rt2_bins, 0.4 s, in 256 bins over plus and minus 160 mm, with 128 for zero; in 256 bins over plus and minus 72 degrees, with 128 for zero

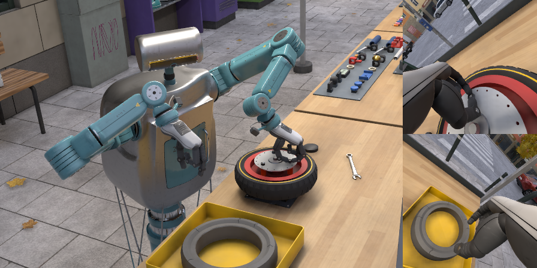R 447 -259 272, 0 0 -100, 100 -1 0, 32, tips 16 15 124, 15 79 126, 6 44 74. L 488 138 119, 0 0 -100, -83 -55 0, 2, tips 18 -33 107, 19 -57 108, 6 -44 63. Base. Camera 1420 -1164 1020, -64 63 -44, 72 69 -8

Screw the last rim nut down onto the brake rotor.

0 128 128 128 128 128 128 172 128 128 128 128 128 128 128 128 128 129 127 127 128 128 45 254 128 128 128 128 128 128 128 128 128 128 128 128
